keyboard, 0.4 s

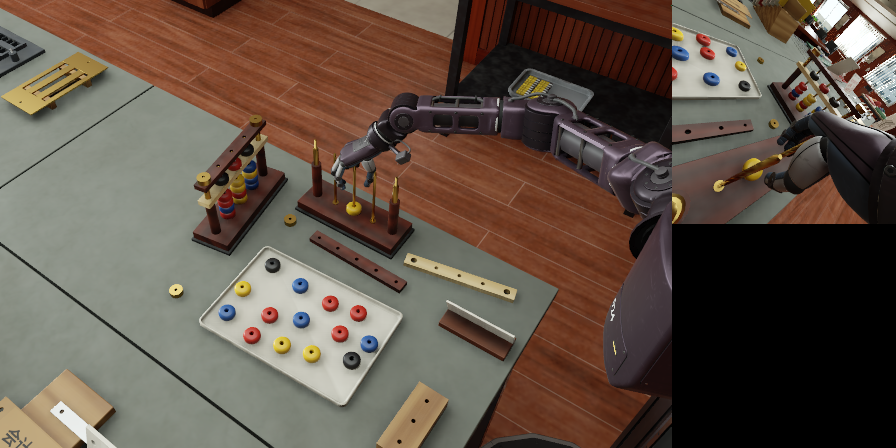R 31 944 947, 0 100 0, -100 0 0, 38, tips 13 15 104, 20 65 105, 5 65 105, -8 35 50, -18 34 45. Base. Camera 1061, -1 75 66, 100 1 0

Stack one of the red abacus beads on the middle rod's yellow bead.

> r46 s1 ring 0 -1 2 little 0 0 1
